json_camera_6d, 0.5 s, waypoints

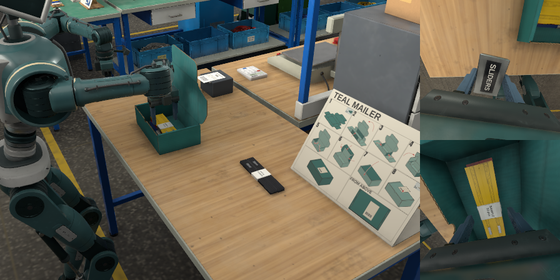R -174 -82 1607, 1 85 52, 89 -24 38, 75. L -403 -215 1684, 2 85 52, 27 50 -82, 55. Base. Camera 849, -1 -85 -53
{"right": {"position": [-0.174, -0.082, 1.607], "rotation": [-0.454, -0.460, 0.763, 0.891, -0.241, 0.384], "gripper": 0.075}, "left": {"position": [-0.403, -0.215, 1.684], "rotation": [0.962, -0.158, 0.224, 0.274, 0.500, -0.822], "gripper": 0.055}, "base": [0.000, 0.000, 0.000]}

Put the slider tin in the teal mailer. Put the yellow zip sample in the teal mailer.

{"right": {"position": [-0.179, -0.111, 1.538], "rotation": [-0.454, -0.459, 0.763, 0.891, -0.241, 0.385], "gripper": 0.075}, "left": {"position": [-0.298, -0.175, 1.632], "rotation": [0.933, 0.169, -0.317, -0.358, 0.494, -0.792], "gripper": 0.046}, "base": [0.000, 0.001, 0.001]}
